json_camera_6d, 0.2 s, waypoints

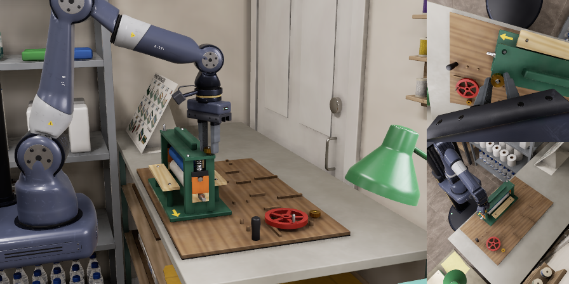R -10 13 1318, 1 97 25, -73 -16 66, 27. Base. Camera 1415, -1 -97 -25
{"arm": {"position": [-0.010, 0.013, 1.318], "rotation": [-0.683, 0.186, -0.706, -0.730, -0.160, 0.664], "gripper": 0.027}, "base": [0.000, 0.000, 0.000]}

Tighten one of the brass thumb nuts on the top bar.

{"arm": {"position": [-0.011, 0.014, 1.318], "rotation": [-0.689, 0.184, -0.701, -0.724, -0.161, 0.670], "gripper": 0.037}, "base": [0.000, 0.000, 0.000]}
